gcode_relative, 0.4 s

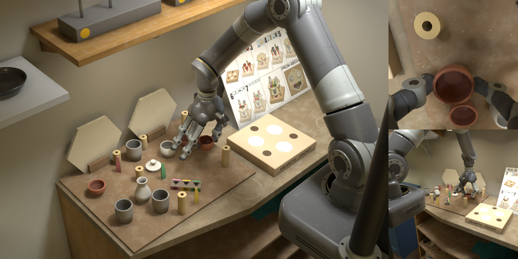R 615 -51 80, 0 0 -100, 18 98 0, 45, tips 0 -35 175, 30 108 170, 0 33 178, -30 104 173. Base. Camera -350 921 1163, 58 -55 -60, -69 -73 1

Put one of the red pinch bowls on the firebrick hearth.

G91 G1 X-37.8 Y-69.1 Z10.4 A0.1 B0.2 C-13.2 S30.6
